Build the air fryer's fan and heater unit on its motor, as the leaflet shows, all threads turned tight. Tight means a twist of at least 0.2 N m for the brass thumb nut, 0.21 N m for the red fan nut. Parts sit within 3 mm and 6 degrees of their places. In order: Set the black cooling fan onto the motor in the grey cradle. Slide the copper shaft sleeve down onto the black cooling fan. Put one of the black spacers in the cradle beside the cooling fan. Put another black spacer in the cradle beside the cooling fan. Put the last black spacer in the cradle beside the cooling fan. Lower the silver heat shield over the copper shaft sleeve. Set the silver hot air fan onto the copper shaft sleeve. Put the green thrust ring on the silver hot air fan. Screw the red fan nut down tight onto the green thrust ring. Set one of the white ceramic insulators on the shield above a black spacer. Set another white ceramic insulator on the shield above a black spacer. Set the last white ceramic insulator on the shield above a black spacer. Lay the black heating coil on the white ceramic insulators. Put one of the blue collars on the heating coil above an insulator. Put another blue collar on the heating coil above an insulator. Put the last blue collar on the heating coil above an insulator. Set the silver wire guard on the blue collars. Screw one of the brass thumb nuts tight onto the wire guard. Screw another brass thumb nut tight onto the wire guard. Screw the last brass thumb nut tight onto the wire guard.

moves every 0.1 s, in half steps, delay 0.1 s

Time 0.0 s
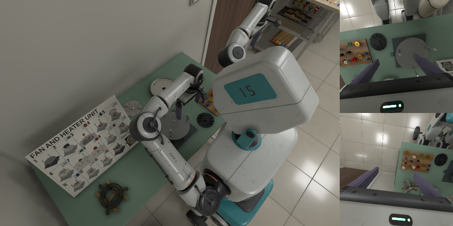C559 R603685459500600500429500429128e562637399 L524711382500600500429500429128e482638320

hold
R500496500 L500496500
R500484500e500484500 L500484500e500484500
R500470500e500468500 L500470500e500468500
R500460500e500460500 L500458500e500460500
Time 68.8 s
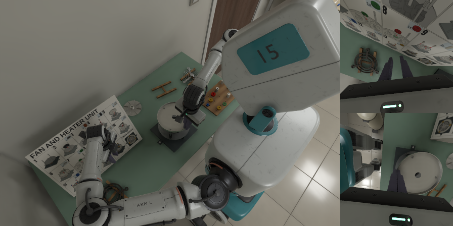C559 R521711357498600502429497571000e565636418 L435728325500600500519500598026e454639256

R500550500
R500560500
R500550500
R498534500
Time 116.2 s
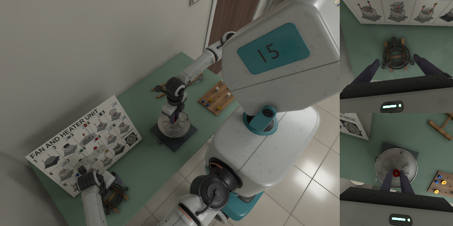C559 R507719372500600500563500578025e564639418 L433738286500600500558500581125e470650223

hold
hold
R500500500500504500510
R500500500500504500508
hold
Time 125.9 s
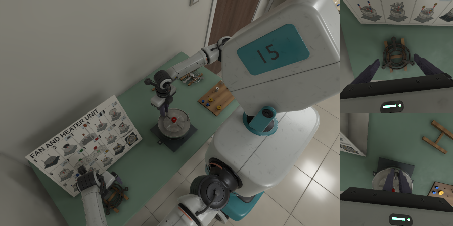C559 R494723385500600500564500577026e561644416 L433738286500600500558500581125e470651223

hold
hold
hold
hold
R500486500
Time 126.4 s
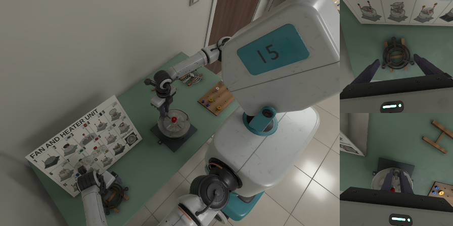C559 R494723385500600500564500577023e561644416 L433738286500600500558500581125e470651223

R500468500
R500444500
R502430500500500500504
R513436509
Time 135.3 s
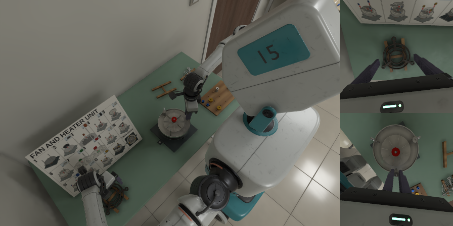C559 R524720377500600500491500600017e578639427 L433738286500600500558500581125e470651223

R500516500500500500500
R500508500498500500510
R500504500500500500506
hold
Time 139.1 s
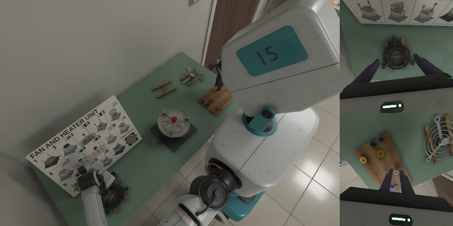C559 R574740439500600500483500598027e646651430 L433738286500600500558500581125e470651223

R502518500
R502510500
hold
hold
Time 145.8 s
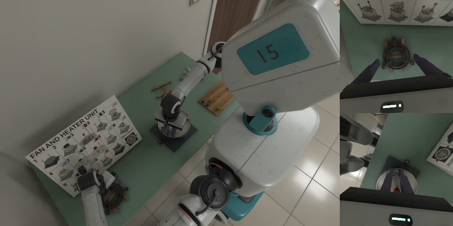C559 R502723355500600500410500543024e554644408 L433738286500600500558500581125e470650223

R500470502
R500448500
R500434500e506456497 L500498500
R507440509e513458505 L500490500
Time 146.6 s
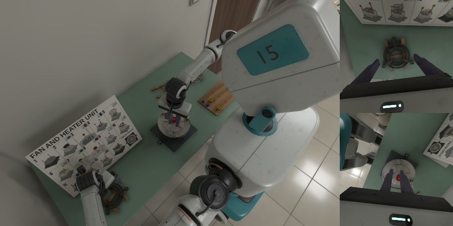C559 R508706362500600500410500544024e560634413 L433737286500600500558500581125e471651223

R570502589500506500500 L500508502
R572512591500506498500 L500504500
R572522589500506498500
R565540584502506498500
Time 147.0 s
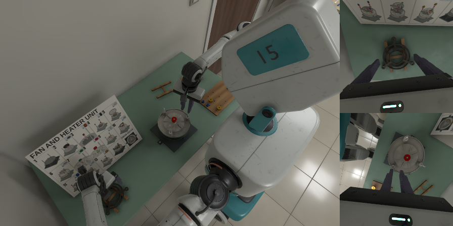C559 R525708385499600500413499549024e586636430 L433738286500600500558500581125e470651223

R563554578502506498500
R560562576500506498500e585530525
R560564576500508498500e582530517
R558566574502508500500e582526511
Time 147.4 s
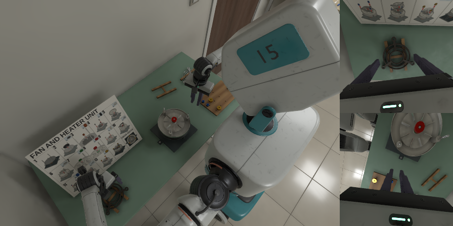C559 R537719400500600500415500553024e600641435 L433738286500600500558500581125e470651223

R556564572502506500500
R549554561500504500500
R539546548500504500500
R525534531
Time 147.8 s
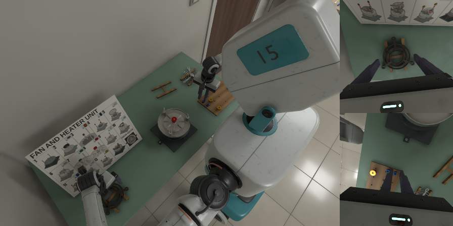C559 R549733415499600500417500556024e617647437 L433738286500600500558500581125e470651223

R512522517
R505512508
R502506502
R500502500
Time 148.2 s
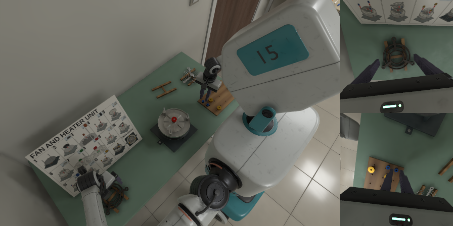C559 R552737418500600500418500557024e622650437 L433738286500600500558500581125e470651223

hold
hold
L502516500
L502530500
L502532500
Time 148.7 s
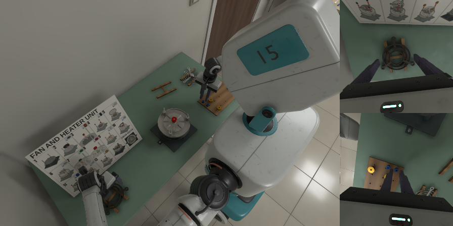C559 R552737418500600500418500557024e622650437 L434741286500600500558500581125e470651224

L500526500
L500516500
L500508500
L500504500
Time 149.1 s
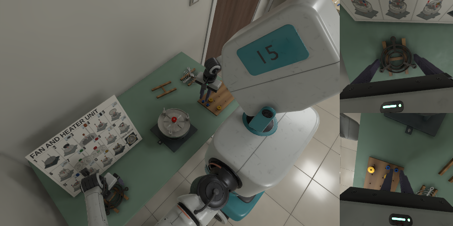C559 R551737418500600500418500557024e622650437 L434745286500600500558500581125e469651225

hold
hold
L500500500500500500475
hold
hold
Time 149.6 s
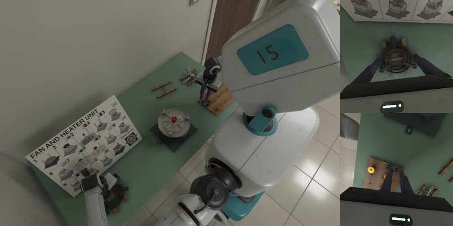C559 R551737418500600500418500557024e622650437 L434746286500600500558500581123e469651225

hold
hold
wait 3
L502486504
L509468511
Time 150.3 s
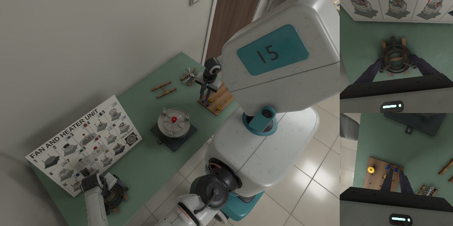C559 R551737418500600500418500557024e622650437 L434745286500600500558500581113e469651225

L530454535500502500500
L551446561500504500500
L565444578500506500500
L571446585
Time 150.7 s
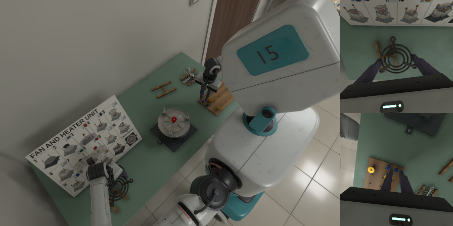C559 R551737418500600500418500557024e622650437 L442735295499600500560500580113e468650226

L576448586500504498500
L576448586500506498500
L576448588502506498500
L574448589502504500500e467460588
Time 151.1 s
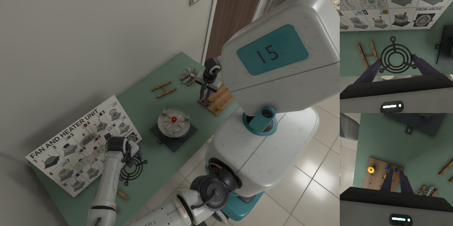C559 R551737418500600500418500557024e622650437 L458723315500600500563501578113e460645239

L574448587500504500500e472454598
L576448586500506498500e479460603
L576450588502506498500e489460606
L576454588502506500500e500460611
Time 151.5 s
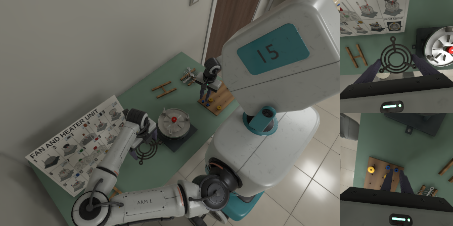C559 R551737418500600500418500557024e622650437 L477711337500600500566500575113e453634267

L578468590e508466616
L580482594502504498500e517478619
L581492596502506498500e527484620
L578498592502506500500
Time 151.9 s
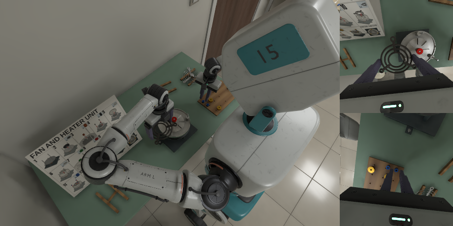C559 R551737418500600500418500557024e622650437 L493706355500600499568500573113e455629287

L567500579502504500500
L551504559
L528514535502502500500
L512520515502502500500
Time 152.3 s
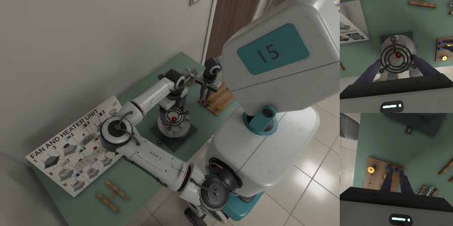C559 R551737418500600500418500557024e622650437 L506707371500600500570501571113e464628311

L502516504
L500508500
hold
hold
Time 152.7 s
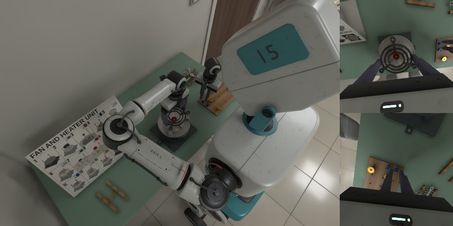C559 R551737418500600500418500557024e622650437 L507710372500600500571500571113e464629311

hold
L498500500
L498504502
L500508500
L500508500
L500506500
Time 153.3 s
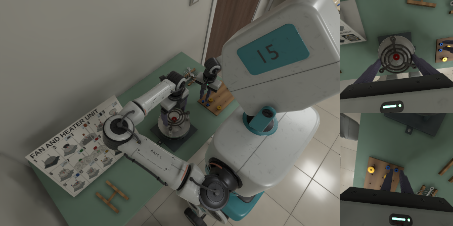C559 R551737418500600500418500557024e622650437 L507711372500600500571500571113e464630312

L500506500
L500506500
hold
hold
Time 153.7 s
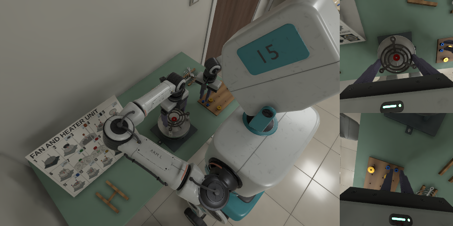C559 R551737418500600500418500557024e622650437 L507712372500600500571500571113e463631312

hold
L500514500
L500528500
L502532500
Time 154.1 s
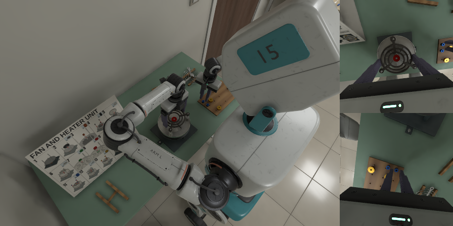C559 R551737418500600500418500557024e622650437 L507716372500600500571500571113e463632312

L500526500
L500518500
L500510500500500500511
hold
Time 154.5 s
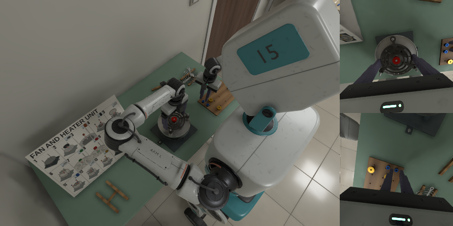C559 R551737418500600500418500557024e622650437 L507720372500600500571500571113e463635313

hold
hold
hold
hold
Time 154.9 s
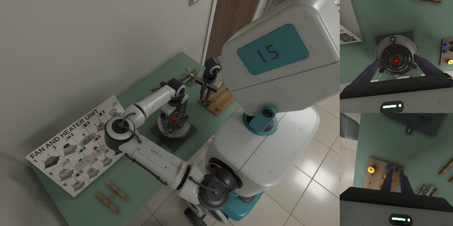C559 R551737418500600500418500557024e622650437 L507720372500600500571500571124e463635313

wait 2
L500486500
L500470500
L498452498
R500498500 L495442492
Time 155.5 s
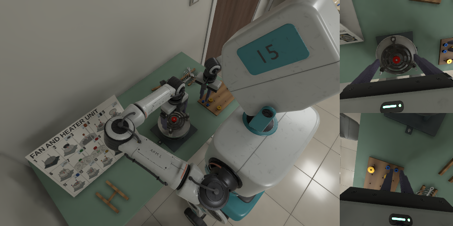C559 R551737418500600500418500557024e622650437 L507717372500600500571500571124e463633313

R500490500 L482448480
R500484500 L464466464e483478452
R500494500 L442484444
R500508500500502498500 L424494428
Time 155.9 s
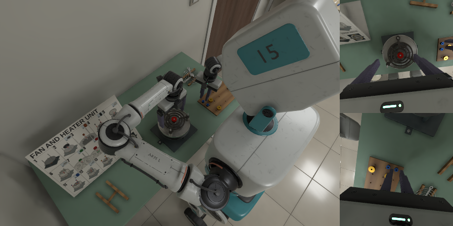C559 R551736418499600500418500557024e622649437 L502706367500600500571500571124e461628305

R500512500 L417498420
R500508500 L417498418
R500504500 L417496418
L417496416e494516390
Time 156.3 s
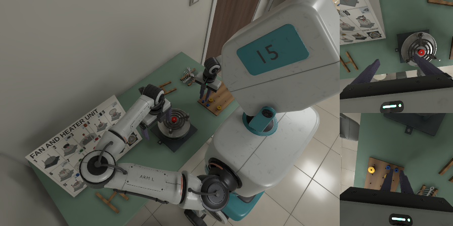C559 R551737418500600500418500558024e621650437 L485705350500600501571499571124e454630282

L417498416e505514395
L415500419
L415498421
L417498420
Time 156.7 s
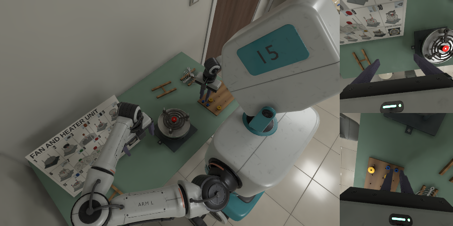C559 R551737418500600500418500558024e621650437 L466705332500600501571499571124e455634257

L428500429
L444502444
L462506464
L478508480
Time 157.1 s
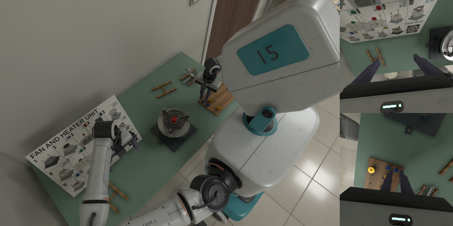C559 R551737418500600500418500558024e621650437 L449705315501600501571499571124e460641240

L489506491
L496504496
hold
L500502500
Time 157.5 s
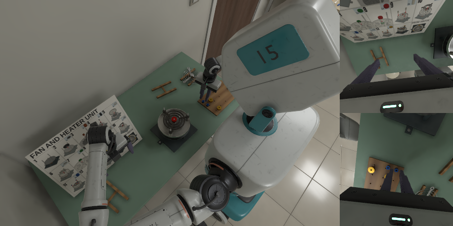C559 R551737418500600500418500558024e621650437 L447706313500600500571500571124e460642239

hold
hold
R500516500
R500530500
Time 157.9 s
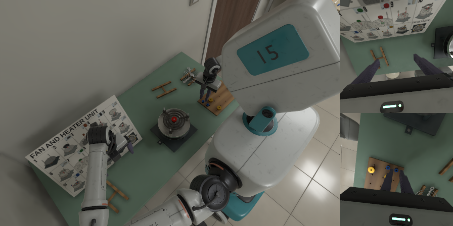C559 R551739418500600500418500558024e621650437 L447706313500600500571500571124e460642239

R500532500
R500528500
R500518500
R500510500
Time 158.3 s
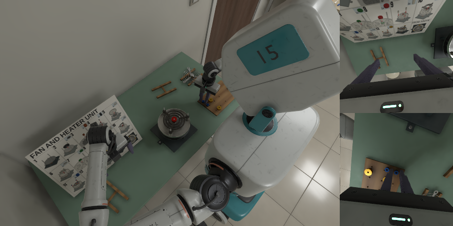C559 R551744418501600500418501558024e620653437 L447706313500600500571500571124e460642239

hold
hold
R500500500500500502476
hold
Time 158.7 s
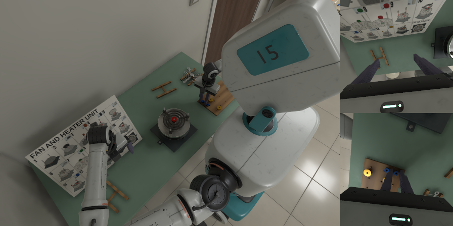C559 R551745418500600500418500558024e620653437 L447706313500600500571500571124e460642239

hold
hold
hold
hold
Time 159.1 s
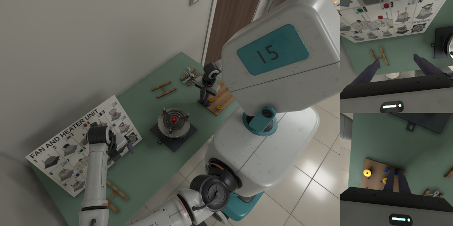C559 R551745418500600500418500558014e620653437 L447706313500600500571500571124e460642239

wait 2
R500486500
R496472498
R479456488
R455446475
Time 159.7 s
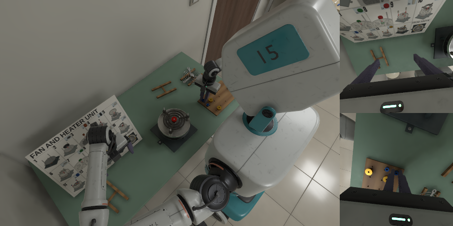C559 R549739417499600500418499558014e619651437 L447706313500600500571500571124e460642239

R434442463e428472500
R421442454e411468495 Le500492502
R414440451
R414440451
